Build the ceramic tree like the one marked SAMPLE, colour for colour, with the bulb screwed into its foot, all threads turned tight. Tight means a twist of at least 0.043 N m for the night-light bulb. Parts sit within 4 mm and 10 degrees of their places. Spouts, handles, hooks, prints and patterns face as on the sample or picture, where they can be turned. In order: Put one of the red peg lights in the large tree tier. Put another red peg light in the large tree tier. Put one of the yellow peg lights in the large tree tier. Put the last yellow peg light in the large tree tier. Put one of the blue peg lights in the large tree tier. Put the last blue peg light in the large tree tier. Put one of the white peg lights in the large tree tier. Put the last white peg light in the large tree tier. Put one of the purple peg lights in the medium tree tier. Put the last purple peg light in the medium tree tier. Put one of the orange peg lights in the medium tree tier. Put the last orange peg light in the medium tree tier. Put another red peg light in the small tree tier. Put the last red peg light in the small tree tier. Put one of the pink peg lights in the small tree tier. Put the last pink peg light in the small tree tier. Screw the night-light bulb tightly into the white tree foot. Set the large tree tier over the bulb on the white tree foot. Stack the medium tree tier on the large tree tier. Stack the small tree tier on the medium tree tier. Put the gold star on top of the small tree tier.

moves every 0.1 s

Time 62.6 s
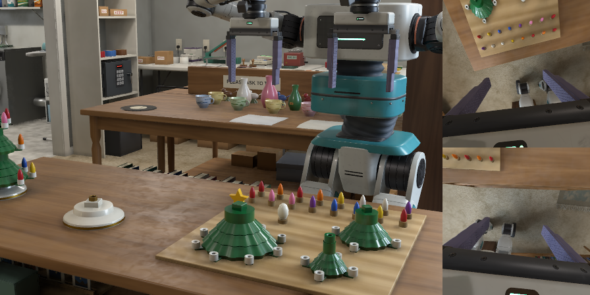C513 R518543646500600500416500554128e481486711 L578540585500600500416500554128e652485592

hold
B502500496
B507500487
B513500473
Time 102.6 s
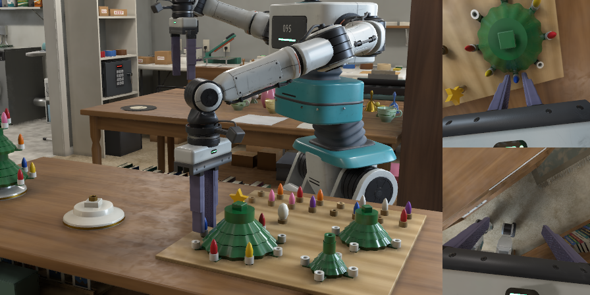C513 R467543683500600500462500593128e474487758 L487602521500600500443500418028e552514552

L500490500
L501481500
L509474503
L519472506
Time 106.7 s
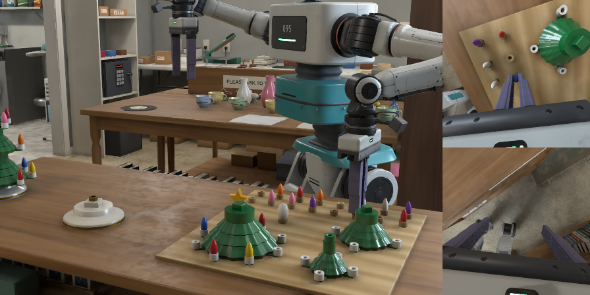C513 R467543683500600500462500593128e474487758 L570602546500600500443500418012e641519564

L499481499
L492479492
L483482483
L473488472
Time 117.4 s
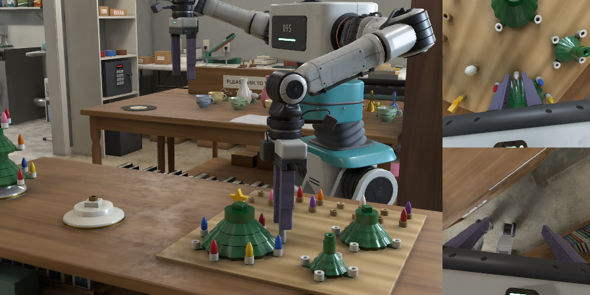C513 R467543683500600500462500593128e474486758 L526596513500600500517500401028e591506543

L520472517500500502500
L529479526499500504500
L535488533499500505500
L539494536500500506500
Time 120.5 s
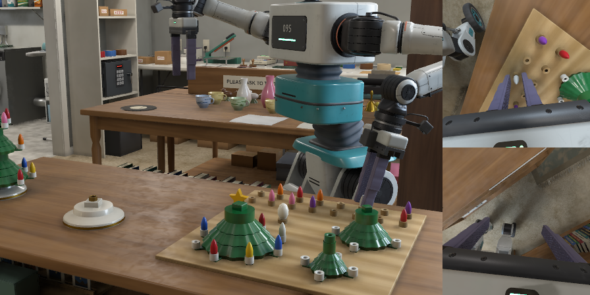C513 R467543683500600500462500593128e474486758 L576603559475597496517500402024e660516589

hold
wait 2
L500500500500500500496
L500494500e502494501
Re500500500 L500485500e501485500
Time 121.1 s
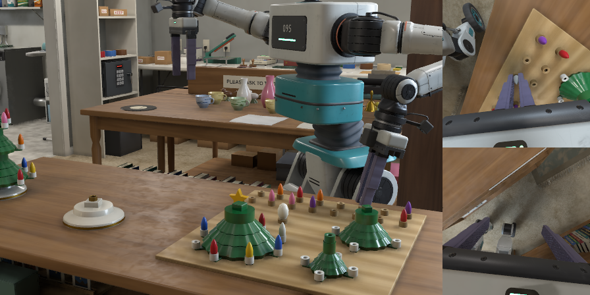C513 R467543683500600500462500593128e474487758 L576602558474597495517500402012e660515589

Re500500501 L494479499e498484494
L484477495
L471478490
L460481485
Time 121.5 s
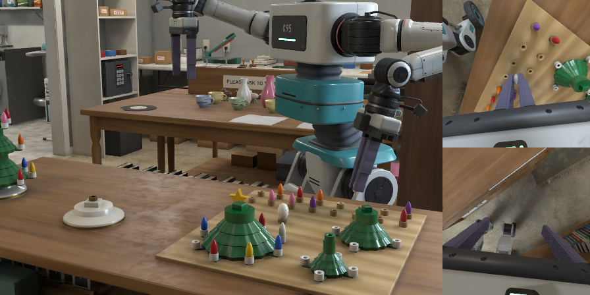C513 R467543683500600500462500593128e474486758 L569592556475597496517500402012e656511582

L455484482e468508454
L453485481
L453486480
L453487479
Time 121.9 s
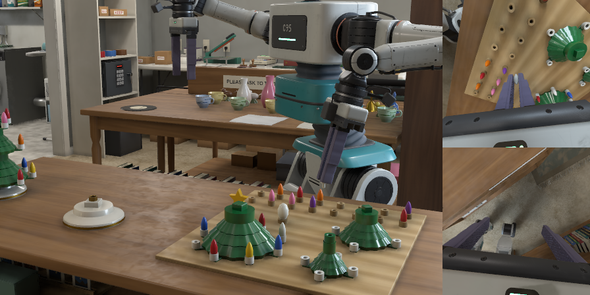C513 R467543683500600500462500593128e474486758 L549585548475597496517500402012e640512562

L454488477
L454490476
L455491475
L456492473
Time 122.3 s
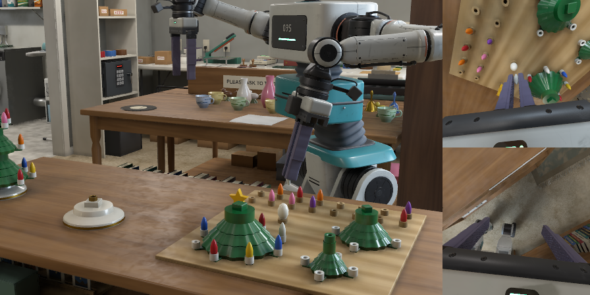C513 R467543683500600500462500593128e474486758 L529581538475597496517501402012e620511550

L456493472
L456495471
L457497470
Re500501500 L458500468e455496494
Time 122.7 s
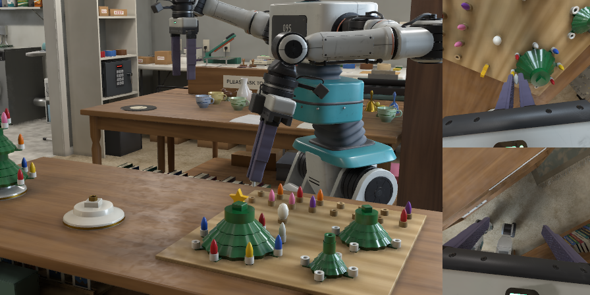C513 R467543683500600500462500593128e474486758 L510578526475597497517501402012e600510544

L459503467e453495497
L460506465
L464515467
L468525469
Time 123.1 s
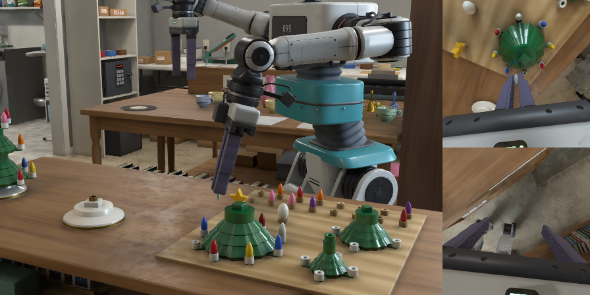C513 R467543683500600500462500593128e474487758 L492582512475597497517501401012e578510544

L476529475
L487528486
L496520493
hold
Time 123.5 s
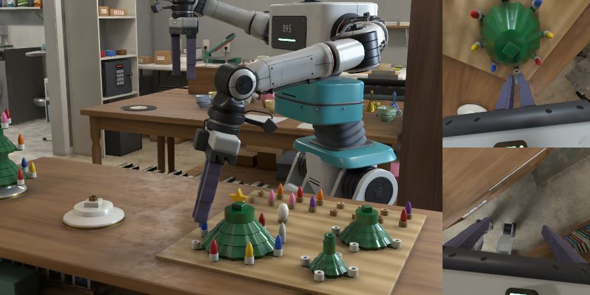C513 R467543683500600500462500593128e474487758 L485593505475597496517500402012e566515547

L501502499
hold
hold
hold
L497508500
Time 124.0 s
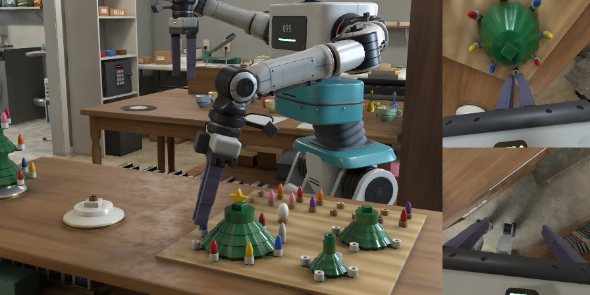C513 R467543683500600500462500593128e474487758 L485593505475597496517500402012e566515547

L494517499
L495520499
L498516500
L500510500
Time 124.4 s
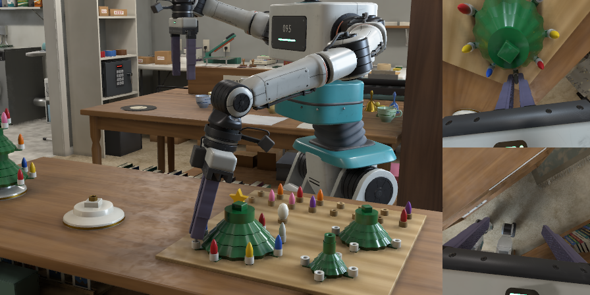C513 R467543683500600500462500593128e474487758 L484600505475597496517500402012e562519548

L500506500500500500516
hold
hold
hold
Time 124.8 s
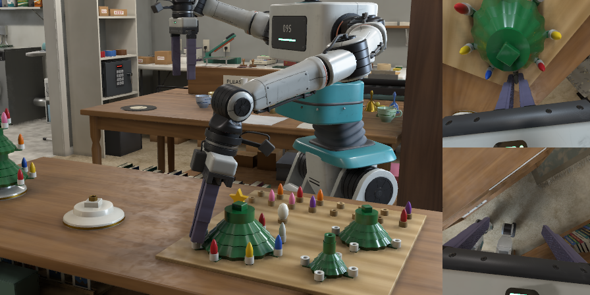C513 R467543683500600500462500593128e474487758 L484602505475597496517500402016e562520548

hold
hold
L500498500
L500488500
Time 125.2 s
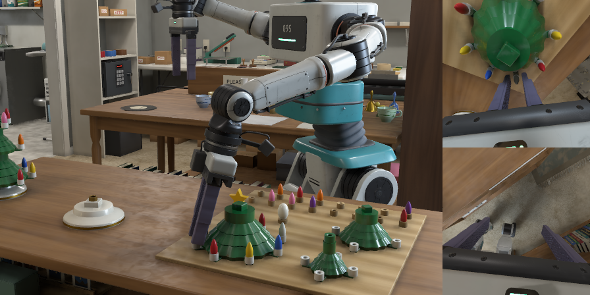C513 R467543683500600500462500593128e474487758 L484601505475597496517500402028e562520548

L501476501500499500500
L506465509500497499500
L514460518500494498500
L523467529501490497500
